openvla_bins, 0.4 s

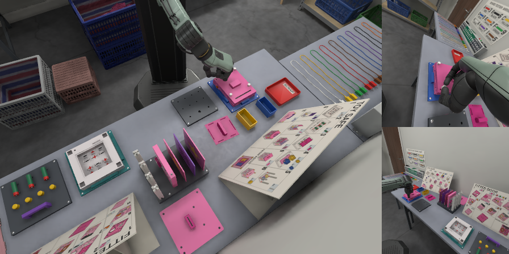R 113 -212 903, -2 45 89, 100 -3 4, 0, tips 23 42 129, 25 67 131, 8 54 78, -13 51 69. Base. Camera 770, 1 -45 -89

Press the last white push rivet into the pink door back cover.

128 131 135 129 128 130 0 128 128 128 128 128 128 128 128 128 128 128 128 128 128 128
